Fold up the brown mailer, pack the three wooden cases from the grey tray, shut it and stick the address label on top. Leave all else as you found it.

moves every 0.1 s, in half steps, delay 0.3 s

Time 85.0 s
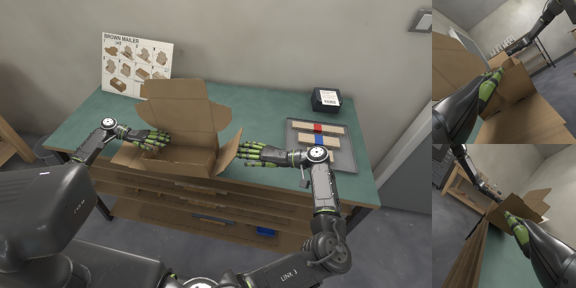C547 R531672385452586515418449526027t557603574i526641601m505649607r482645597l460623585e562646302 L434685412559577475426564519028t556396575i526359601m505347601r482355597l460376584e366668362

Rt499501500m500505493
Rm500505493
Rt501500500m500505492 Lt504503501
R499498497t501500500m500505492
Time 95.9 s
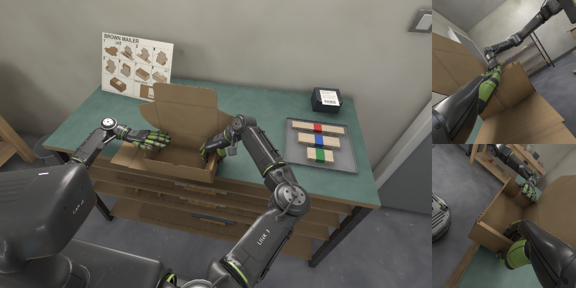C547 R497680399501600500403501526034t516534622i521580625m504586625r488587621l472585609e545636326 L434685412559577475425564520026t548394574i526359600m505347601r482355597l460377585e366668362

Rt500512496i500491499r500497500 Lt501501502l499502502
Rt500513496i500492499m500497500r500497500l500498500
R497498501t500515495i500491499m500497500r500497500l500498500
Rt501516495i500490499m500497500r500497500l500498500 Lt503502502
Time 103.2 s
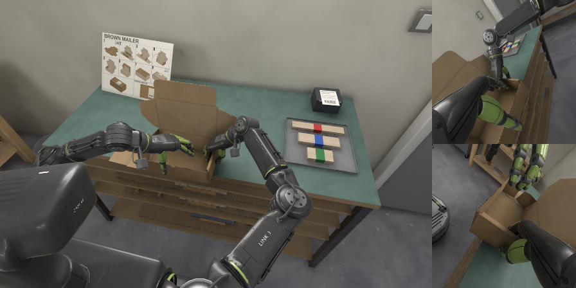C547 R497681399499600500403499526003t516546622i522564624m504565623r488565620l473567609e546637326 L464655378512599508415514449096t523506625i521394624m504391625r487390621l470392599e369646370

L576510492491494513500
L580522494492490516500l500499499
L561528496494490512500
L528528499
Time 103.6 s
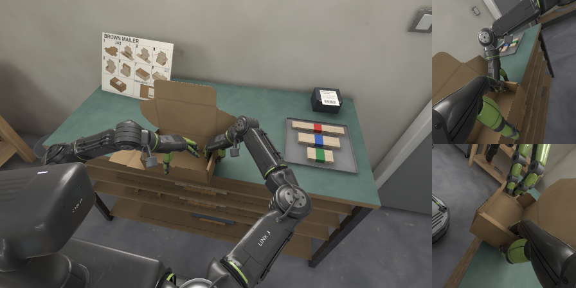C547 R497681399499600500403499526003t516546622i522564624m504565623r488565620l473567609e546637326 L474657377506600503416507446096t515512623i521395624m504393625r488393622l472398603e381643372

L504526500500498500500
L496526500
L494526499
L494526499
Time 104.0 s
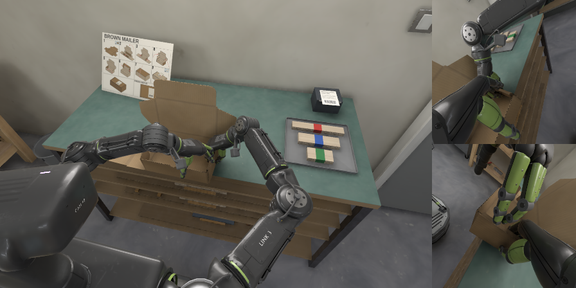C547 R497681399499600500403499525003t516546622i522564624m504565623r488565620l473567609e546637326 L482662377500600500418500442096t515512623i521394624m504393625r488393622l472399604e391643372

L493536501
L490544502495500504500m500502502
R499506497 L490548502m500503503
Lm499505504
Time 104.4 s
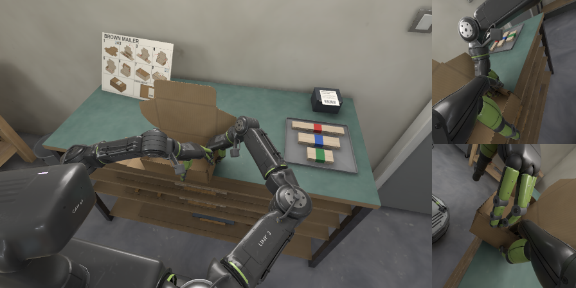C547 R497681399500600501403499526003t516546622i522564624m504565623r488565620l473567609e546637326 L481666377503600503418504443096t515513623i521394624m504391623r488393622l473399604e388647371

Lm498506505
Lm498508506
L495540504m498509506
Lm498510506
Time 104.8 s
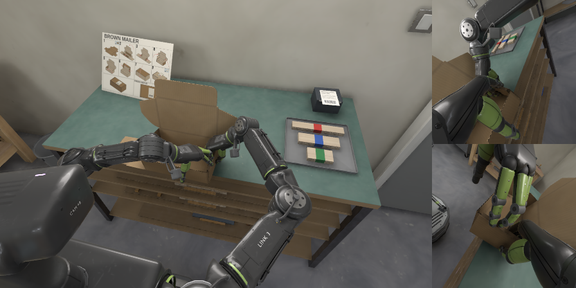C547 R497681399500600501403500526003t515546622i522564624m504565623r488565620l473567609e545638326 L481667377506600506418509443096t515513623i521394624m505389622r488393622l472399604e386649371

Lm497511505
Rm501489494r501493497 Lm497512505
Lm497512505
Lm497513505
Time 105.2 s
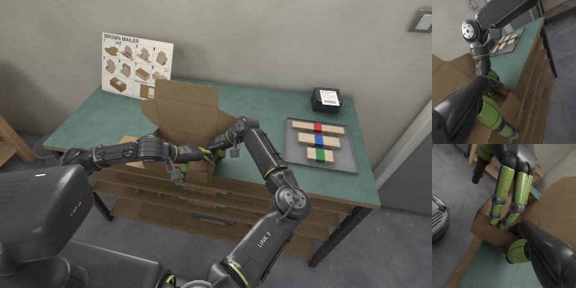C547 R497681399500600501403500526003t515546622i522564624m504565623r488565620l473567609e545638326 L481667376507600507418510444096t515513623i521394624m505389624r488393622l472399604e386649371

hold
L495532504m498513505
L497514505m498514505e516480504
L500498504m498514504
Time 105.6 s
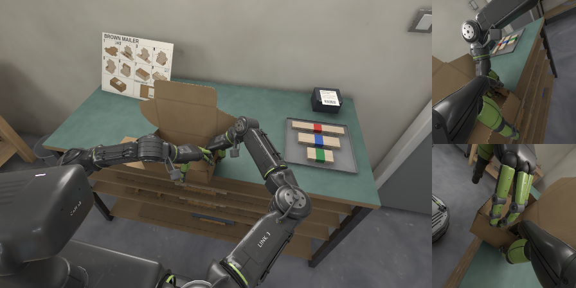C547 R497681399500600501403500526003t515546622i522564624m505564622r489565620l473567609e545638326 L481667377507599507418510444096t515513623i521394624m504391625r488393622l472399604e386649371

L502484501
L493468496492500507500
Rt503524487i498481492m500490495r500495498 L480450494498504499500m500506500
R500504496t501512495i499491497m500495498r500497499 L457452500502508496500m502493497
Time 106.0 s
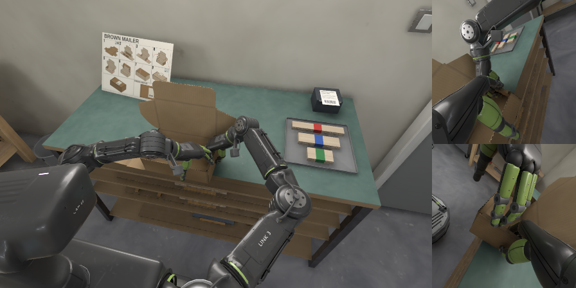C547 R497681399499600500403499525003t516546622i522564624m505564622r489565620l473567609e545638326 L481664377502600502418503443096t515513623i521394624m502399629r488393622l472399604e388645372

R499500497t500499500i501500500m500501500r500501500 L433472508502512496500m502490496
R499496497t500497500i501502500m500502500r500502500l500503500 L418488514502512496500m501490497
R499494497t500496500i501504500m500504500r500504500l500505500 L414492514502510496500
R499492497t499480501i500512500m500513501r500512501l500512500 L415490512502510496500
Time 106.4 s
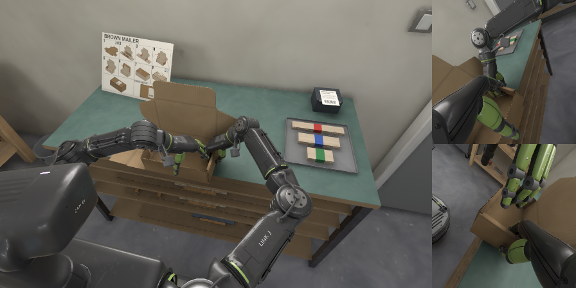C547 R497681399499600500403499525004t516546622i521565624m504565623r489565620l473567609e546637326 L475656377504600503416505447096t515512623i521394624m503401628r488393622l472398604e385642372

Rt499467502i500523500m500521502r500519502l500519500 L416490515504512497500
Ri499517501m500518502r499515501l501512500 L416492515504512497500
Ri499507500m500508501 L417492516502510496500
Rm500499500l500501500 L414496518501510498500
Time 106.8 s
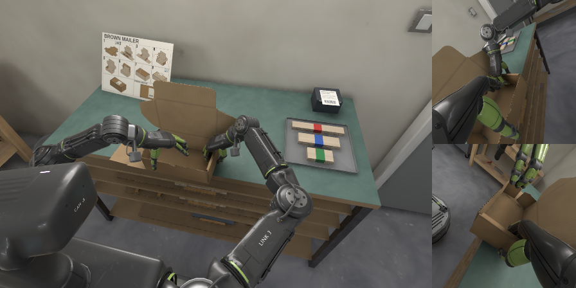C547 R498680399500600500403500526035t515528623i522577625m504578624r489577621l472579610e546637325 L454654380508600504411509455096t515512623i521394624m504394625r488393622l472398604e361645368

Rm500497500 L409504518501512498500
R496498495497500492500e495486504 L407508519501512498500
R489498492494500481500 L406510521501512498500
R486502493494500477500 L406510521501512498500
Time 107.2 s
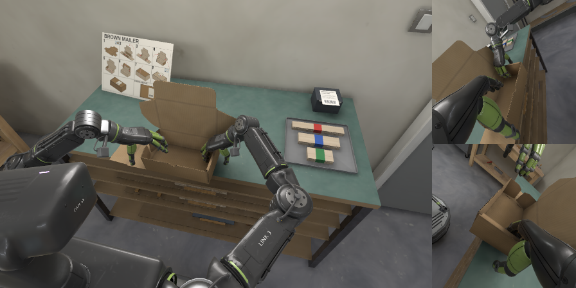C547 R497680399500600500403500526060t515510624i521585625m504585625r488585621l473586609e546637326 L435654384511599504408511463096t515512623i521394624m504394625r488393622l472398604e343647360

R488512494495500479500 L407510519501512498500
R492522494498500487500 L408510520501512498500
R496534495 L410510521501512498500
R499530497 L408510520501512498500
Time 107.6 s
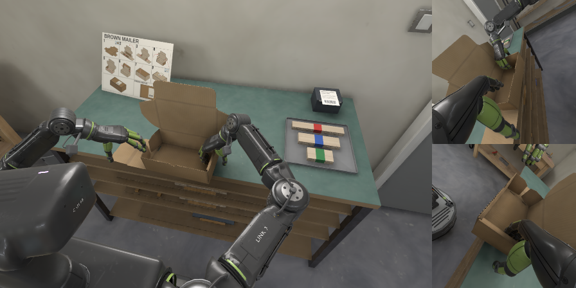C547 R495681398515599496404515525060t515510624i521585625m504584625r488585621l472586610e543633328 L414656388514599504405514472096t515512623i521394624m504394625r488393622l472398603e328648347

R504524497i500502501 L410512521501512498500e464484456
Rm499503501 L413522516501512498500
Ri500505501 L418534507501512498500
Ri500506501 L420544499501510498500
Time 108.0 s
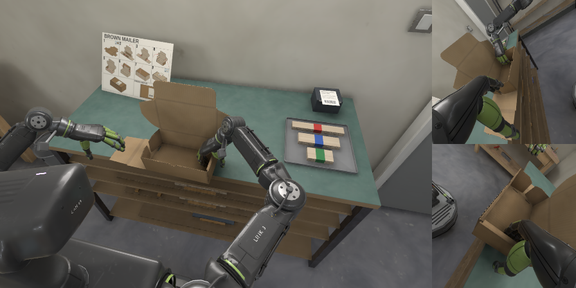C547 R494684398515599497405515526057t515510624i521581624m504582624r488585621l472586610e543634329 L397658392517599503403517480096t515512623i521394624m504394625r488393622l472398603e321646338

Ri500507501m500504501 L421546495499510497500
L444536495
Ri501508501 L478516500500504500500
Ri501509501m500504502 L497502501
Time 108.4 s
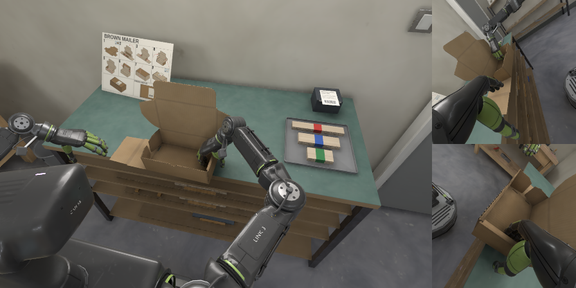C547 R494684398514599497404514526057t515510624i521581625m504583625r488585621l472586610e543635329 L378666392520598503403520489096t515512623i521394624m504394625r488393622l472397603e314642328

Rm500505502
Ri500510501
hold
Ri500510500m499504501
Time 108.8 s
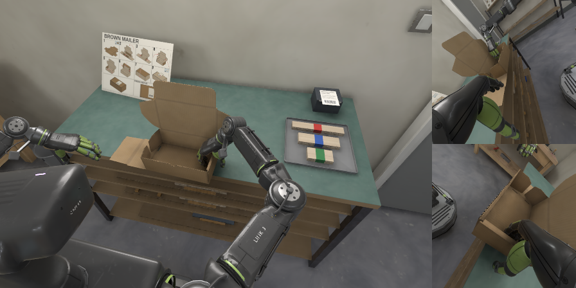C547 R494684398514599497404514526058t515510624i521581625m504583625r488585621l472586610e543635328 L372670392521598502403521491096t515512623i521394624m504394625r488393622l472397603e312640324

Ri500511500 L504500505
Ri500511499
Ri500512499
Rm499505501
hold
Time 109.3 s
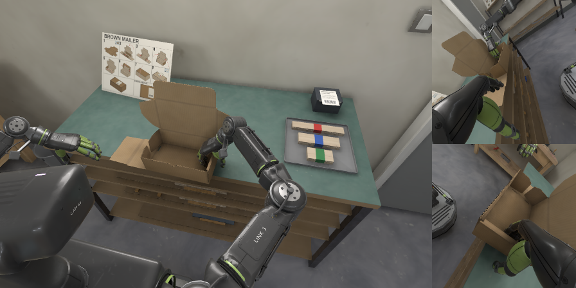C547 R494684398514599497404514526058t515510624i521582626m504584626r488585621l472586610e543635328 L373670392521598502403521491096t515512623i521394624m504394625r488393622l472397603e312640324

Ri501513500
Ri501513499 Lt509497501i501496498m500499500
Lt538472501i502489495m500489498r499495499l499498499
Ri501514499m499504501 Lt558441487i504473484m501479495r498485494l497496498
Lt550416467i505464474m501460482r497476489l493489492
Lt510411453i504473479r496474484l490484486
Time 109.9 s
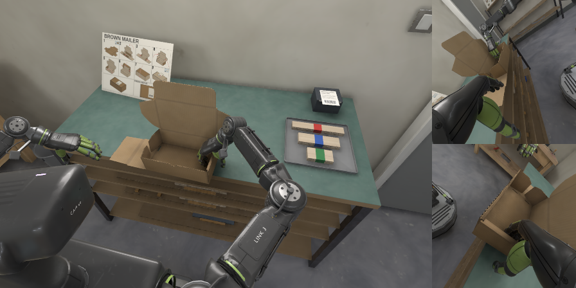C547 R494684398514599497404514526059t515510624i521583625m504584625r488585621l472586610e543635328 L373670392521598502403521491096t527507624i522393624m504391625r488392621l472397603e312641324

Lt483436462i502487488m500481486l491483483
Li501496495m500491491r498489491l494489489
Lt488489493i500499498m500494494r499491491
Ri500513499 L504500502t494496498l499498497
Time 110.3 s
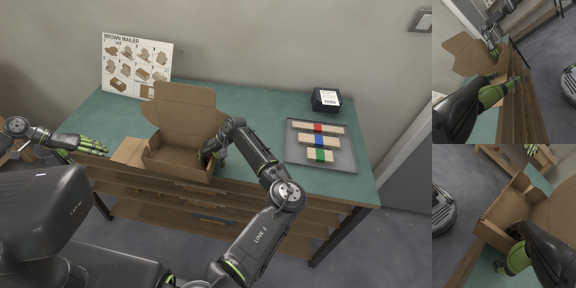C547 R494684398514599497404514526059t515510624i521584625m504585625r488585621l472586610e543635328 L373670392521598502403521491037t569409582i526361602m504352608r484364606l463383593e312641324

L510524519499494497500i500497496
L520556544497486492500t498499500i501494493
L523576559497484489500l500499499
L524582562497486489500
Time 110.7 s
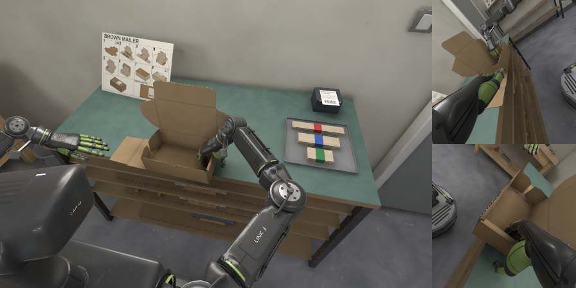C547 R495684398514599497404514526060t515510624i521584625m504585625r488585621l472586610e543635328 L374672393522598502403522489027t556397575i526362604m504346602r482355598l460378586e312642325

L522580557500490491500
L518576548501496494500e534544529
R502524496497500494500i501512500 L513570532502500496500i500501500e527534521
Ri501511500 L506558514
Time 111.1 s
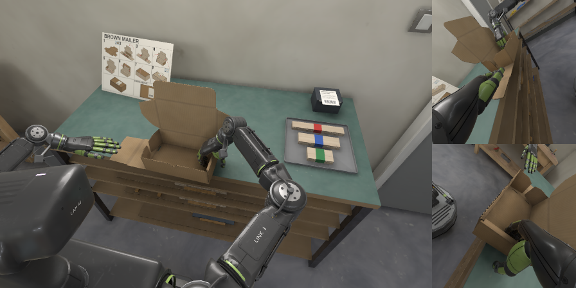C547 R494684398514599497404514525060t515510624i521585625m504584625r488585621l472586610e543635328 L378687405529596502406529480029t555396575i527359600m504346602r482355597l460377585e317651331

L499538497
L497518485i500497496m500501501
R501526498i501510500 L496512478m500502501
L496510473i502503502
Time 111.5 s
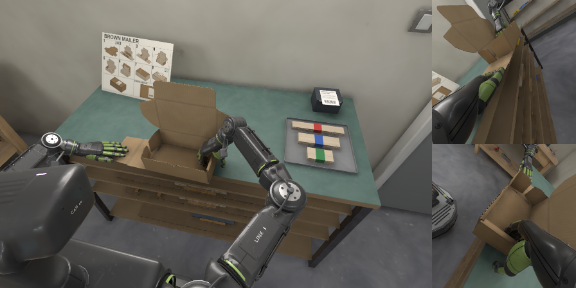C547 R495684398514599497404514525061t515510624i521586625m504585625r488585621l472586610e543635328 L380700410533594504408533480030t555396575i526358598m504345601r482354597l460377585e323659335

L492486467497502505500i503500499m501502502r501502502
Ri500510500m500503501 L489456456495502504500i504500499
Ri500509500 L486448441495500502500i503498496m501501502
L482462423495500502500i500498496
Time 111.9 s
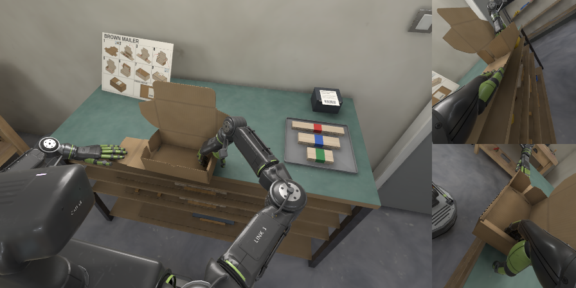C547 R494684398514599497404514526060t515510624i521585626m504585626r488585621l472586610e543635328 L379700406533594504408533479030t555396575i524357597m503345600r482354596l460377585e320658332

Ri500510499 L479480410i499500499
Rm500503500 L479492406497502501500
Ri500509499 L485500434
L495500475i500499499
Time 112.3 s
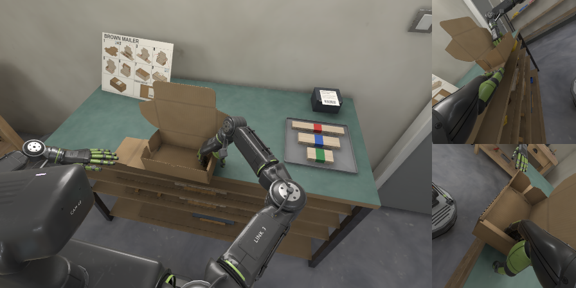C547 R494683398514599497404514526060t515510624i521585626m504584626r488585621l472586610e543635329 L374692389531595502408531477029t555396575i527359600m505347602r483356598l460377585e309639318

L501500498i500496495
hold
hold
L509530505497496494500
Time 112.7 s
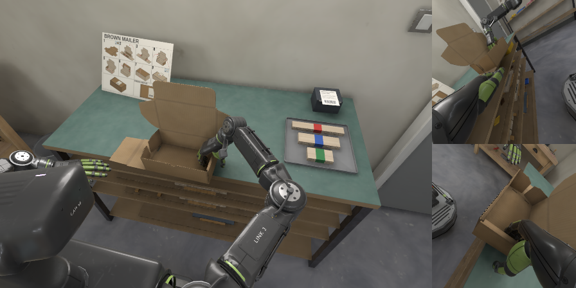C547 R494684398514599497404514526060t515510624i521585625m504585625r488585621l472586610e543635329 L373691380532595501408531478028t555396575i526361602m505347602r483356598l460377585e308625314

L517570507494490486500
Ri500508500m501503501 L523580521493488483500
L527562543498490487500
L526528554499492493500e519576524
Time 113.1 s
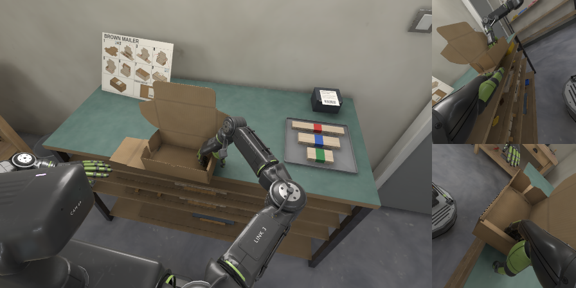C547 R494684398514599497404514526060t515510624i521585625m504585625r488585621l472586610e543635329 L374699381537593500410536474028t555396575i526360601m505347602r483356598l460377585e308632316

L520498549501496498500e518544525
Ri499508500m500503501 L513472536504500497500e510514516
L509454523505500496500
L504446536507502495500
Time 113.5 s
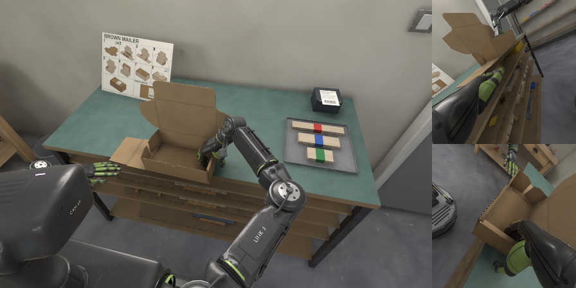C547 R494684398514599497404514526060t515510624i522585625m504584625r488585621l472586610e543635329 L379706390543590500414541469028t555396575i526360601m505347602r483356598l460377585e312648320

L501450559509504496500r499499499l497499499
Rm501503501 L501456572511508497500m499498498l499500499
L501458577511514497500m499498497
L508454572512522495500m499498497
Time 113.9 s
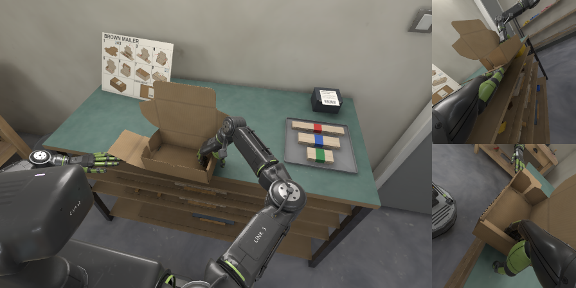C547 R494684398514599497404514526060t515510624i521585625m504584625r488585621l472586610e543635329 L380696399546589504415545473028t555396575i526360601m505348604r483356598l460377585e314651324

Ri499507500 L518448561509528496500l500501501
L536440548505532498500l500501501
L555436533503534499500m500496496l500498497
L569438520500532500500
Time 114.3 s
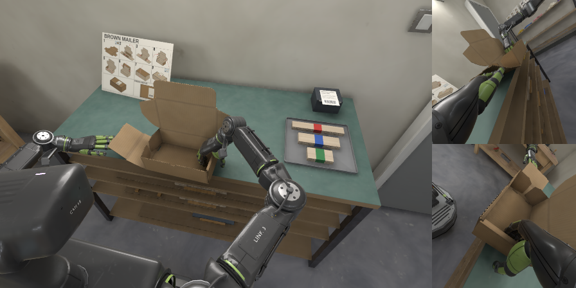C547 R494684398514599497404514526060t515510624i521585625m504584625r488585621l472586610e543635328 L381686414550587504414550491027t555396575i526360601m504349604r482355597l461380588e326658340

L580444510500530500500l499496495
L563462506502522501500e550476542
L527486500
hold
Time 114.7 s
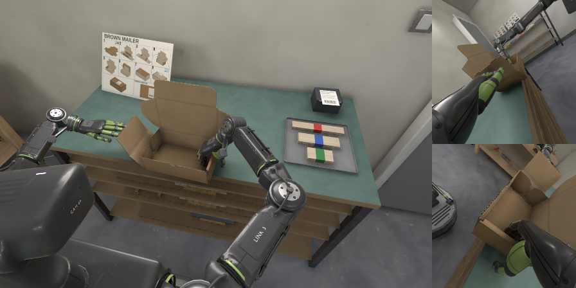C547 R494684398514599497404514525060t515510624i521585625m504584625r488585621l472586610e543635328 L393674419550586493414550511029t555396575i526360601m504346601r482355597l461380589e338655354

hold
hold
Lm501501501
Rm501504501 L502498501t506503502i500499499m500502502
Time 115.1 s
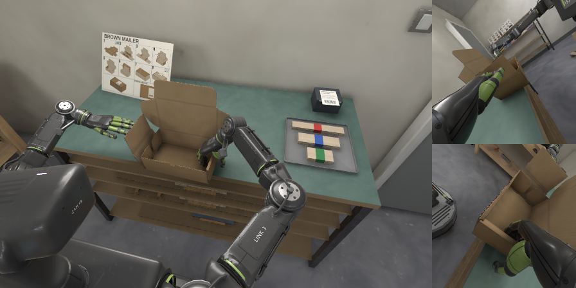C547 R494684398514599497404514525060t515510624i521585625m504584625r488585621l472586610e543635329 L398671419549587491415550517029t555396575i526360601m504345601r482355597l460380588e345652359

Lt521524515i498509509m500506507r501504504l501500500
Lt519553533i496522517m500517514r502512511l502502502
Lt493580545i496531521m500540521r504527520l506507507
Lt448591536i497523514r504528519l508509508
Ri499506501 Lt447567518i499513506m500521507r503523512l508510508
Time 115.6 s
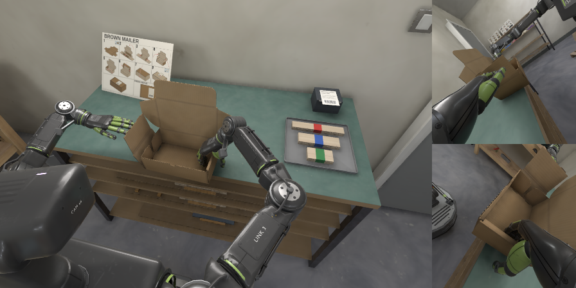C547 R494684398514599497404514525060t515510624i521585625m504584625r488585621l472586610e543635329 L398671419549587491415550517032t562401578i526361602m504347603r482356598l461380589e345652359

Lt460534504i499505502m500514503r502515506l505508506
Lt486516497m500511502
Ri499507500 Lt493507498m500511502
Rm500503500 Lt495505498r500501500
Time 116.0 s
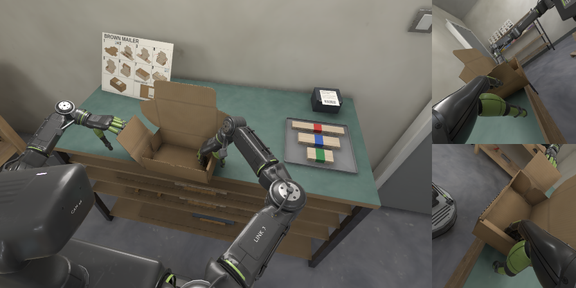C547 R494684398514599497404514525060t515510624i521585625m504584625r488585621l472586610e543635329 L398671419549587491415550517093t534497626i522392623m504386624r487386619l469391599e345652359

Ri499507499 Lm500502500l501500500
L509492500m500499500
Rm499502500 L527474500500504500500
L545458501500506500500m500497499
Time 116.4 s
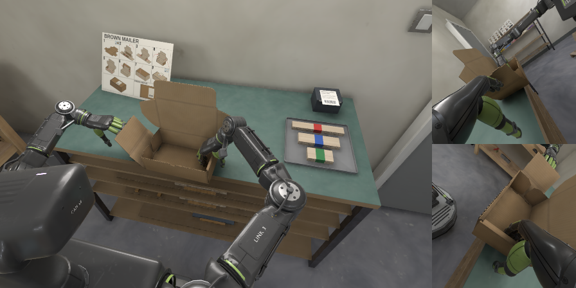C547 R494684398514599497404514525060t515510624i521584626m505585626r488585621l472586610e543635329 L398671419549587491415550517096t517512623i521394624m504399626r488394622l471396602e345652359

R506524497497500494500 L552452500500506500500m500496499
L554456496m500496499
L557472491500502500500m500497500
Rm499502501 L562486485
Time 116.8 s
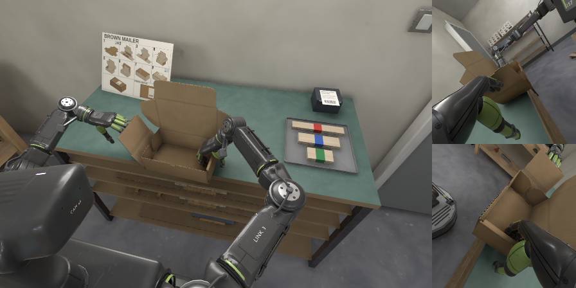C547 R494684398514599497404514525060t515510624i521584625m504585625r488585621l472586610e543635329 L403666419549587490415550519096t516512623i521394624m504398626r487393621l472395602e347651361

L564494481e508508502
Ri500506500m499501501 L565502480499500502500i500498499e508506502
L562516480501500507500
Rm500501502 L556528484505500516500
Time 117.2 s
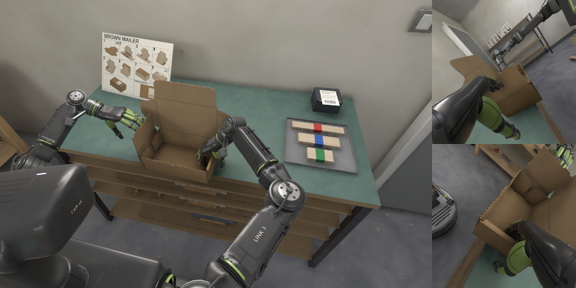C547 R494684398514599497404514525060t515510624i520585625m504585625r488585621l472586610e543635329 L415660417548587489416550521096t516512623i521395625m504394625r487393621l472395602e352650363

Ri501507501 L545536487508500524500m500496499
L532536490508500531500i500501500m500496499
Rm499501502 L519532494510500537500m500496500
L510526498510500537500m500498500
